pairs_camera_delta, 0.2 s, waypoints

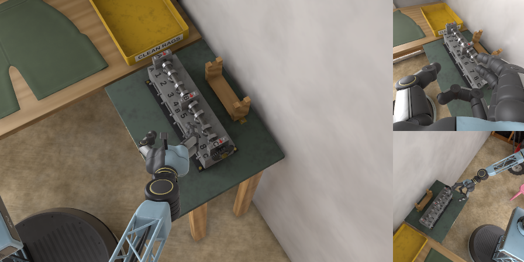R -73 16 1280, 2 -53 85, 100 0 -2, 81, tips 0 -53 176, 30 50 178, 0 51 178, -30 -26 119. Base. Camera 2252, -1 -39 -92

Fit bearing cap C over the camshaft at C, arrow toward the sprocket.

done
